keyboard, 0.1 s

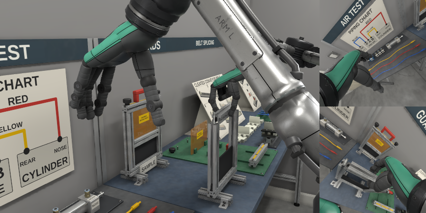R 186 214 887, 0 100 0, -86 0 52, 20, tips 14 24 124, 24 59 125, 7 60 125, -10 43 56, -22 42 51. L -55 106 439, 0 100 0, 85 0 -52, 96, tips 15 12 123, 21 -106 124, 4 -106 125, -13 -107 122, -28 -104 102. Base. Camera 465, 0 21 98, 100 2 0

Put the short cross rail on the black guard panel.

R> f2 w1 x15
